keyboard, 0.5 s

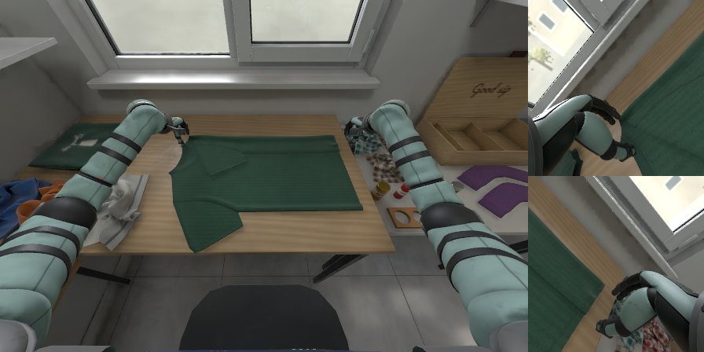R 329 442 536, 0 99 11, 0 -11 99, 45, tips 13 10 104, 18 68 105, 3 68 105. L -306 443 534, 0 99 11, 0 11 -99, 45, tips 13 -10 105, 18 -68 105, 3 -68 105. Base. Head 0 46. Camera 1387, 0 79 62, 100 0 0

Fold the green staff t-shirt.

R> d1 f2 w2 x1 L> d1 f2 w2 x1 B -40 -14 0.1
